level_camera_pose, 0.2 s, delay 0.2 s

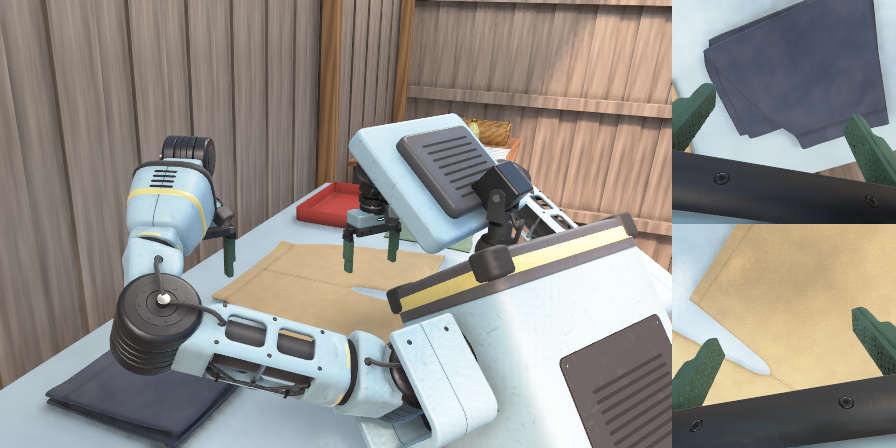R 96 483 1104, 0 100 0, -83 0 -56, 110. L -225 411 848, 0 100 0, -83 0 -56, 110. Base. Camera 636, 1 34 94, 100 -4 0
R524621526500600500417500444110 L444603462500600500417500444110 B500500500

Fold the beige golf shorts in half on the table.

R524623520501600499422501438100 L445605472497600503422499437100
